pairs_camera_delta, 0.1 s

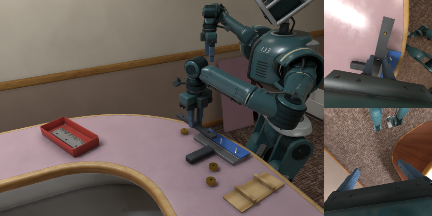R 233 -259 1399, 5 89 45, 5 45 -89, 110. L 119 53 1007, 4 89 46, 83 -28 48, 24. Base. Camera 590, -5 -89 -45

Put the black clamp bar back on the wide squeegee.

R: position x=+0 y=+0 z=+0 rotation rx=+0.0 ry=+0.0 rz=+0.0 | L: position x=+49 y=+4 z=-13 rotation rx=+0.1 ry=+0.1 rz=-0.4 grip=-6
